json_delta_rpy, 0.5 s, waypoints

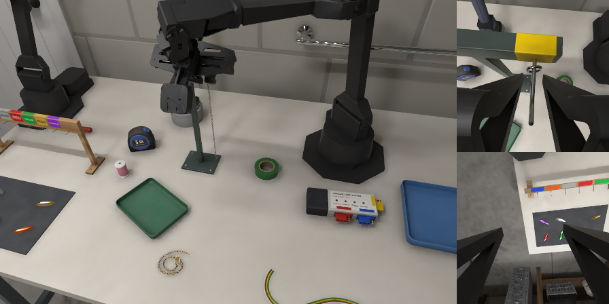R 300 -471 322, -1 -1 -100, 6 100 -1, 66. L 206 159 272, -55 -1 -83, -2 100 0, 21. Camera 757 384 626, -69 -24 -68, -28 96 -5

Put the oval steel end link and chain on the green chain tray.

{"right": {"position": {"x": 0.1, "y": -0.1, "z": 0.0}}, "left": {"position": {"x": -0.1, "y": -0.4, "z": -1.8}, "rotation": {"roll": 0.0, "pitch": 0.4, "yaw": 0.1}, "grip": 0.22}}
